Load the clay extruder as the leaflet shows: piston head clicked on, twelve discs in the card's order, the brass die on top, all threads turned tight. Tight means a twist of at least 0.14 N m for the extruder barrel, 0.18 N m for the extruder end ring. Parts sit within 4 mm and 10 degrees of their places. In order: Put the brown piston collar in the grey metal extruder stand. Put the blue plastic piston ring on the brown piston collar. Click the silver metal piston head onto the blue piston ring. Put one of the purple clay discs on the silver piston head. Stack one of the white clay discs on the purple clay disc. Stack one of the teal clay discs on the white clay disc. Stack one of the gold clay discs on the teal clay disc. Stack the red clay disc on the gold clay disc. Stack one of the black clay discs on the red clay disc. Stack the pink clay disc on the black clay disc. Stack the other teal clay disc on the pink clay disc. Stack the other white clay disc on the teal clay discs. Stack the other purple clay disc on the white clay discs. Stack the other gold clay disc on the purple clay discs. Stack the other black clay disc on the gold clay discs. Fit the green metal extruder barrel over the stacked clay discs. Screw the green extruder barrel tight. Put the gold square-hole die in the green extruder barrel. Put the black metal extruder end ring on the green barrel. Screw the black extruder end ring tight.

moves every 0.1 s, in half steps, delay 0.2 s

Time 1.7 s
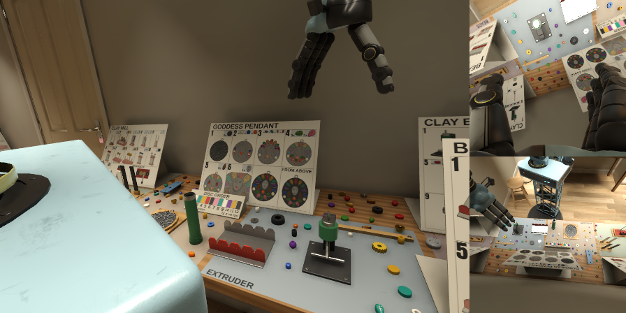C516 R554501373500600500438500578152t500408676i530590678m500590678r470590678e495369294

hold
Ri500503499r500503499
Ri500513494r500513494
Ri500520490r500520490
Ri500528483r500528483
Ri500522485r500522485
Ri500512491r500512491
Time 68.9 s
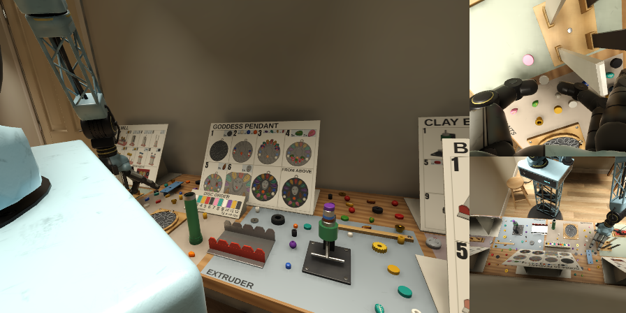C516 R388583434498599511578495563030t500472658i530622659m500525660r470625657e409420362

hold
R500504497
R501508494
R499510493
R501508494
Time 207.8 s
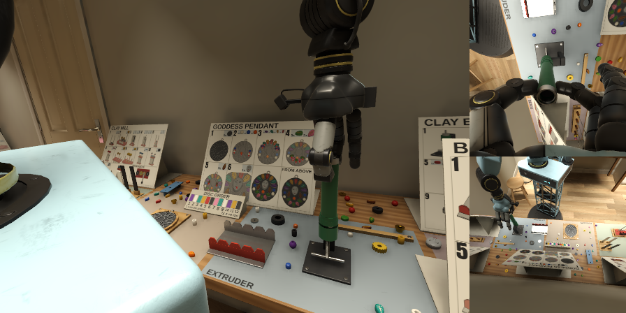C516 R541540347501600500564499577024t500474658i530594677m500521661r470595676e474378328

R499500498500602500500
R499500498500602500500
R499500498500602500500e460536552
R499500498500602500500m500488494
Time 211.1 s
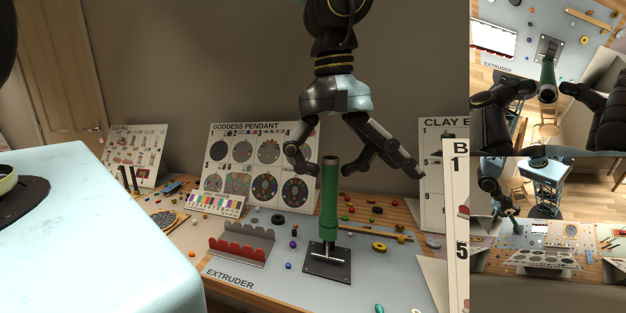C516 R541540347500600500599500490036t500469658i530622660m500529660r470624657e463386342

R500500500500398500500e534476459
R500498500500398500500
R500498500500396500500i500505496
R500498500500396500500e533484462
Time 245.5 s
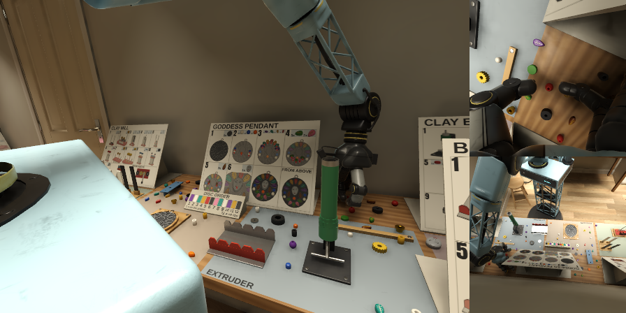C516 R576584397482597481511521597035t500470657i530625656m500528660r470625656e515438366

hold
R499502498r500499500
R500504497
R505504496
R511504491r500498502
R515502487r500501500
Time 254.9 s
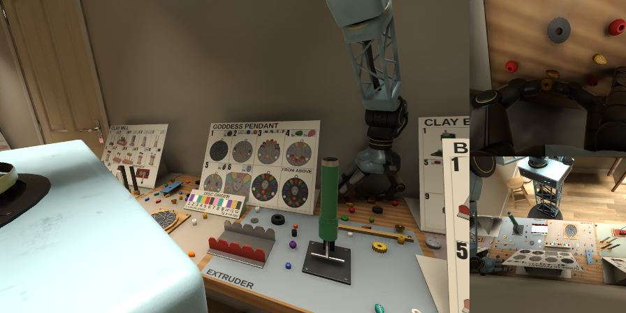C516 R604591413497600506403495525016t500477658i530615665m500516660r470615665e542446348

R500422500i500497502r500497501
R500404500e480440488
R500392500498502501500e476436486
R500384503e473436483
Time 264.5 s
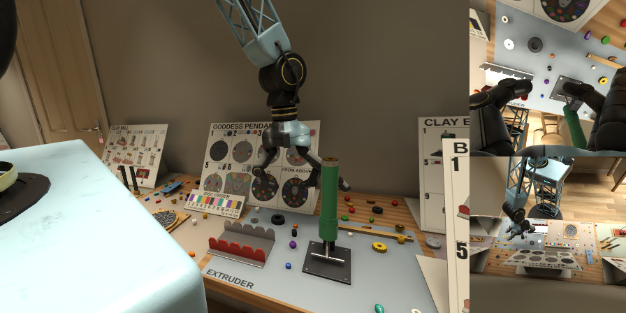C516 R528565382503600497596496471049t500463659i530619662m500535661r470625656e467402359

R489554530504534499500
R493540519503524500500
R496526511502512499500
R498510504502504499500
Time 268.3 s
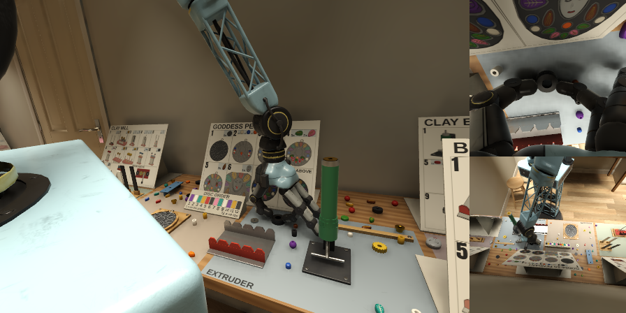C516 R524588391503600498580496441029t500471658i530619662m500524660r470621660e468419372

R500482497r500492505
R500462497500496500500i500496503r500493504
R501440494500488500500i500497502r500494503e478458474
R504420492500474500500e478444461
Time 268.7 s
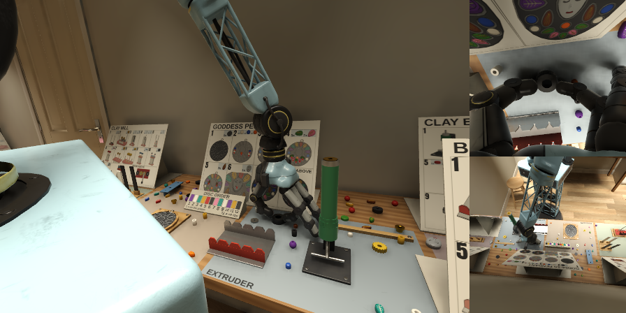C516 R524587390503600498580496440029t500471658i530611668m500524660r470612667e467418371

R507406481500456500500e488428445
R509402477500442500500
R511412473498434501500
R511426473498432501500
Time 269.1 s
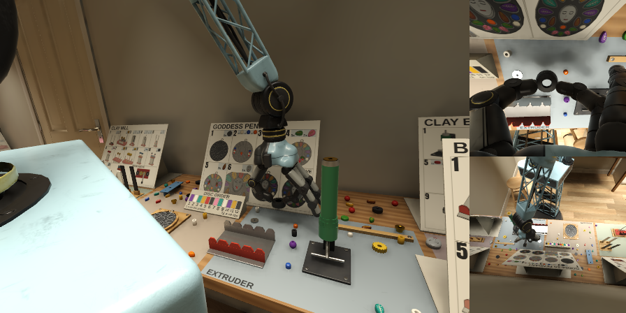C516 R525572389503600499590496456029t500471658i530609669m500524660r470606670e464406363

R511436473497432500500
R511442473497432500500
R510448474498432501500
R511452473500432500500
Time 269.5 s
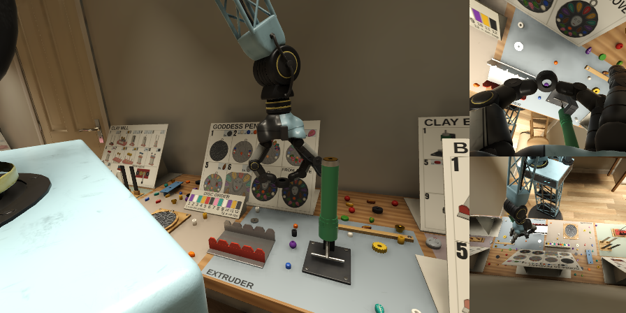C516 R527555383504600501600496504029t500471658i530609669m500524660r470606670e468391348

R513454471500434500500
R510458471498434501500
R510462474498432501500e517472449
R511464475500432500500e516474450
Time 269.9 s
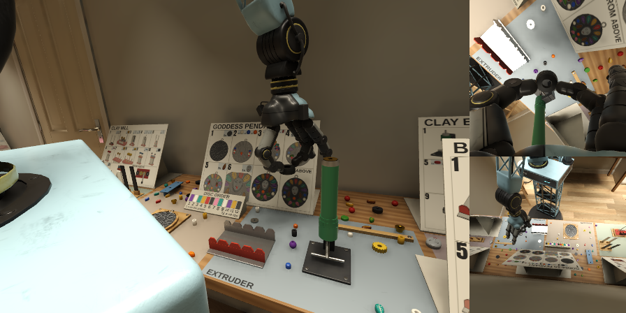C516 R529543377503600503582496556029t500471658i530609669m500524660r470606670e474380332

R510464474500432500500
R511466473500432500500
R513468471498432501500
R511470473497432500500
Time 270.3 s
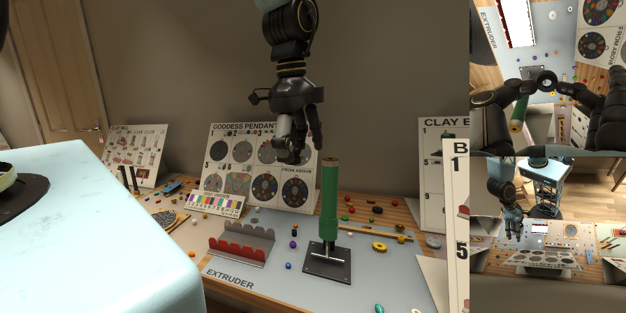C516 R531537372502600504550496586029t500471658i530609669m500524660r470606670e477375323

R510472474499434498500
R510474474500434500500
R511476473500432500500
R512476474500432500500
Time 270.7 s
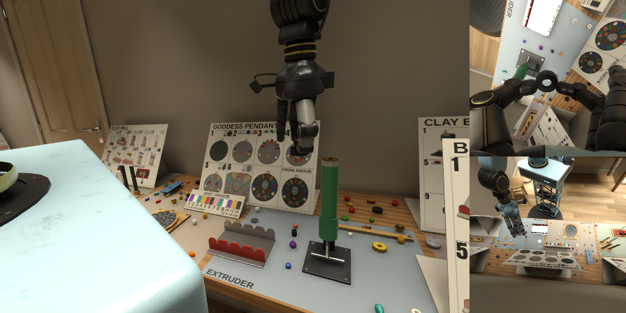C516 R533531366500600503503497600029t500471658i530609669m500524660r470606670e480371313

R512478474498432501500
R511480473498432501500
R511482473500432500500
R510482474500432500500
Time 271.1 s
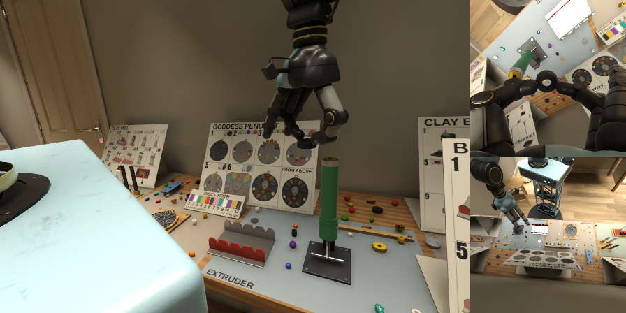C516 R535525361498600503455496589029t500471658i530609669m500524660r470606670e483369304

R510484474500432500500
R511488475500432500500
R511490473500432500500e500496484
R510492474499434498500
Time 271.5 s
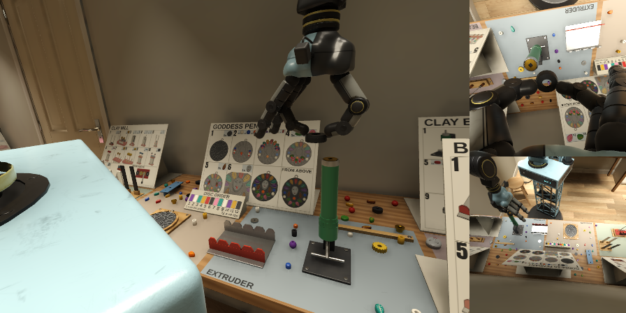C516 R538522355497600502414496551029t500471658i530609669m500524660r470606670e485367297

R509496477499438498500
R509502480498444501500
R507506481498454501500
R506512485500464500500
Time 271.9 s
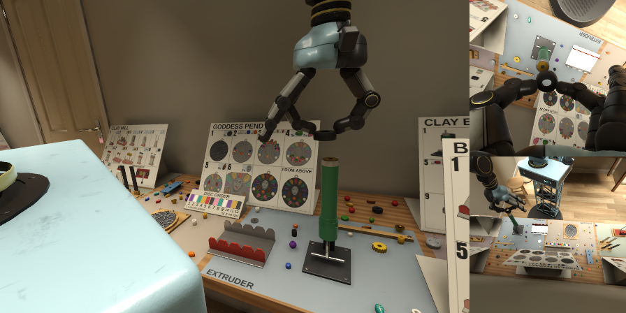C516 R540520350497600501401497511029t500471658i530609669m500524660r470606670e485366295

R502516490499476498500
R503518495500486500500
R502510499500494500500
hold
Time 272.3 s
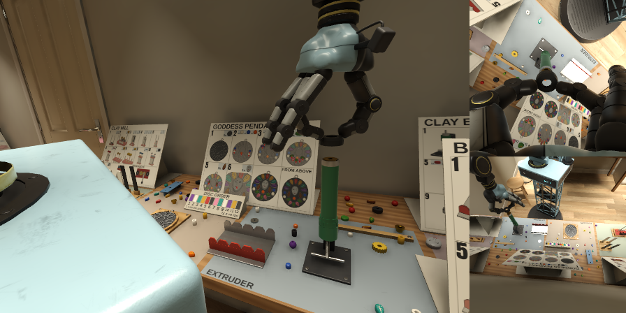C516 R541523347496600499401496483029t500471658i530609669m500524660r470606670e487367294

hold
R500502500
R501506502
R501510504
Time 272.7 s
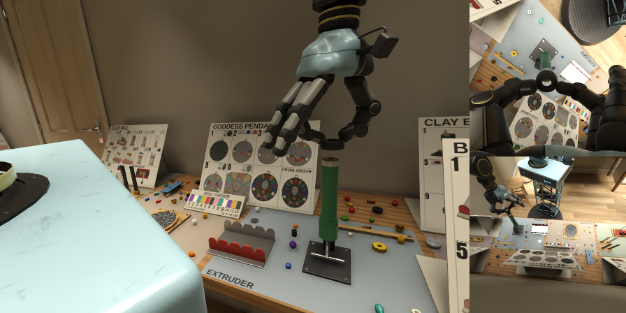C516 R541524347496600499402496481029t500471658i530609669m500524660r470606670e488367295

R499510506
R501510504
R501510502
R500512500
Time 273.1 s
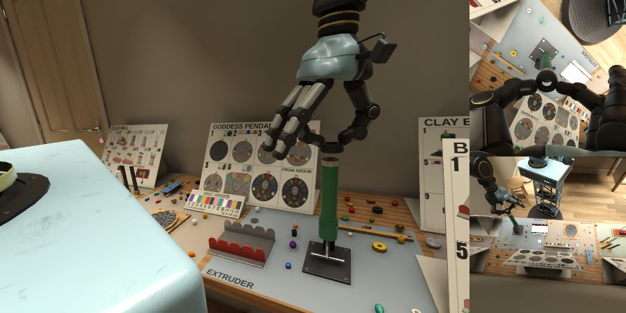C516 R541526347496600499402496481029t500471658i530609669m500524660r470606670e489368296

R500512500
R500512500
R500510500
R499508498
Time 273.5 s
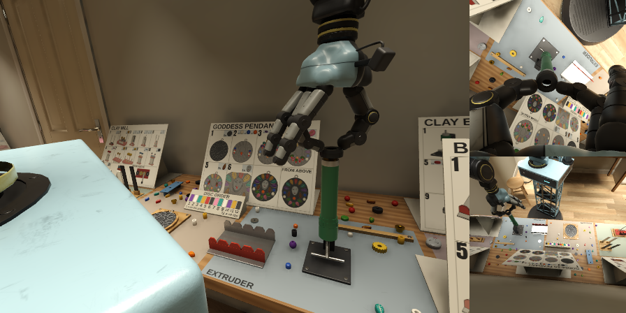C516 R541528348496600499402496481029t500471658i530609669m500524660r470606670e491369297

R500504500
R500504500
hold
R500500500
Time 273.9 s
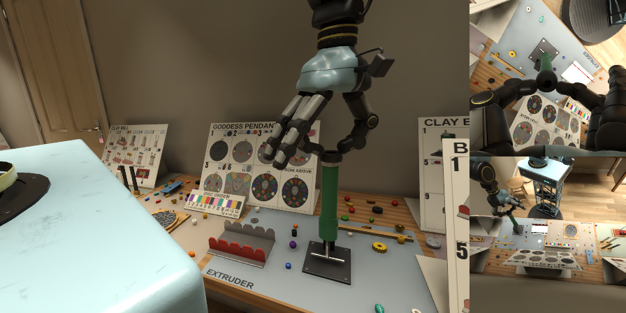C516 R541530347496600499402496481029t500471658i530609669m500524660r470606670e492369298

hold
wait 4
R503500500500538500500
R504500499500580500500
R504500499500598500500
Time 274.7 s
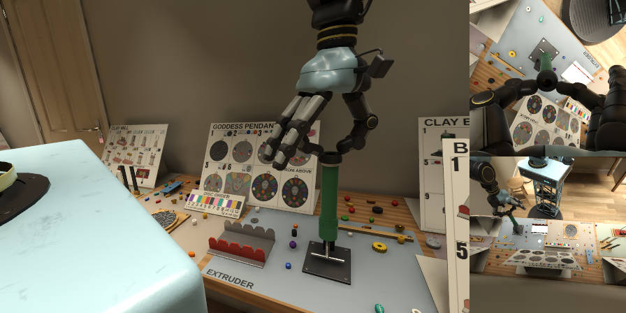C516 R541530347496600499402496483028t500472658i530609669m500524660r470606670e492369298

R504500499500600500500i500499500r500500501
R504500499500600500500
R504500499500598500500i500498501
R504500499500596500500i500498501e478500518
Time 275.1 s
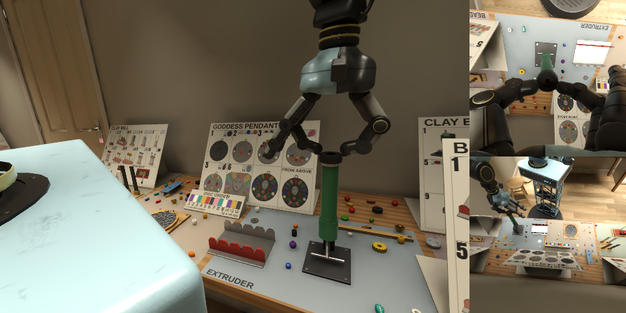C516 R541530347497600502414496550028t500473658i530608670m500524660r470606670e490369300

R503500497500596500500
R503502497500596500500
R503502497500594500500m500494498
R502500496500594500500
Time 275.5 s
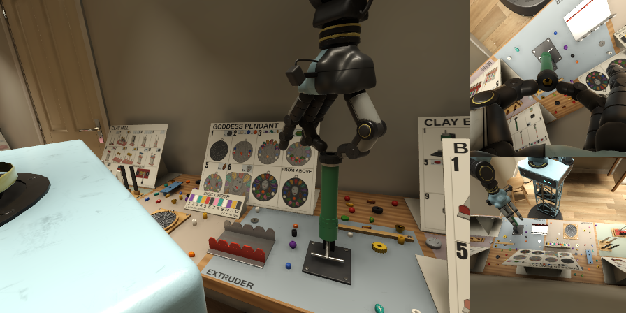C516 R542530347499600503475496597028t500473657i530606671m500524660r470606671e485369304

R500502497500594500500
R500502497500596500500e475502526
R500502497500596500500
R500502497500594500500
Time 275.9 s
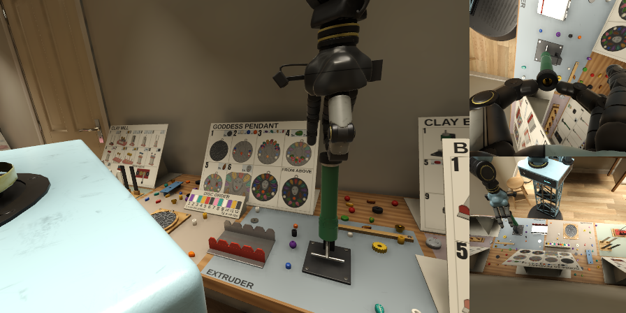C516 R542530347501600503534496594028t500472657i530605671m500524660r470606671e482369306

R499502496500594500500
R497502497500594500500
R497502497500594500500e467512538
R499502498500596500500
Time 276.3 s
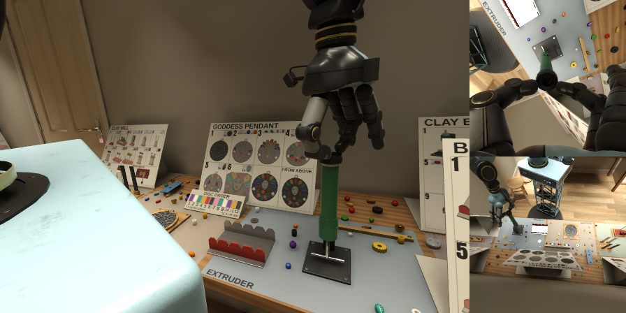C516 R542530346503600502587497550028t500472658i530605671m500523660r470606671e476370311

R497502500498596501500
R497502500498598501500
R497502500500600500500
R497502503499602498500
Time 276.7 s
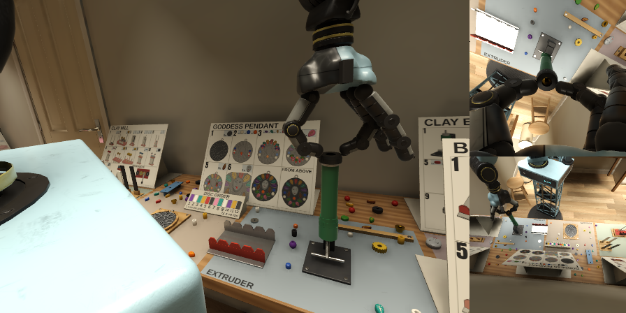C516 R542530346503600500598497483028t500471658i530605671m500523660r470606671e470372319

R497502503500602500500e461530559
R497502503500604500500
R500502503498604501500
R500502503498604501500
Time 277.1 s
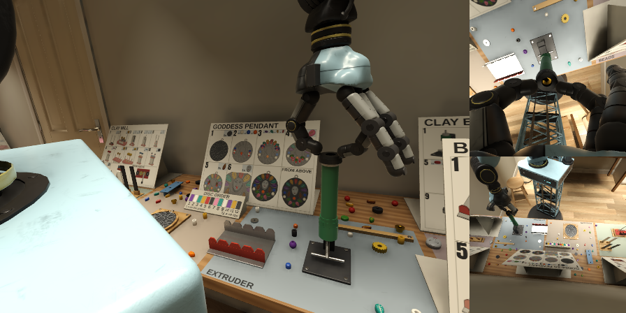C516 R541530346502600498552497415028t500471658i530605671m500523660r470606671e460378332

R501502504500594500500
R500502503500556500500
R501502502500520500500
hold
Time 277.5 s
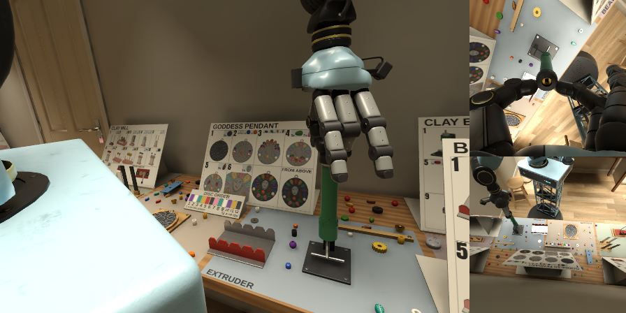C516 R540530347500600497493497400028t500472658i530605671m500523660r470606671e454385342

hold
Rt500502500m500497499
Rt500501500m500499500
Rt500499500m500501500
hold
R502500499t500498500m500501500
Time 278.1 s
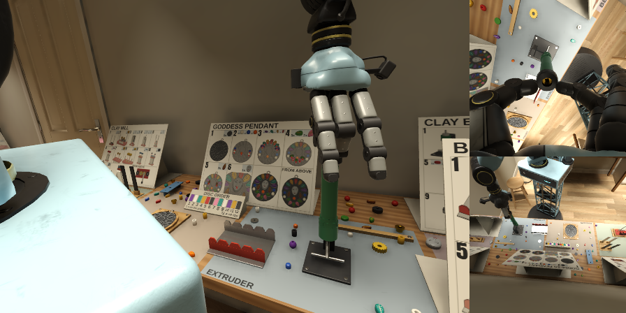C516 R541530347500600497491497400028t500472658i530605671m500524660r470606671e454385342

R500500500500492500500t500498500m500502500
R502506499501460502500t500496500i500505497m500505500r500505497
R502514499503426500500t500493500i500512492m500508500r500512492
R503516497504410502500i500514490m500508500r500514490e545472457
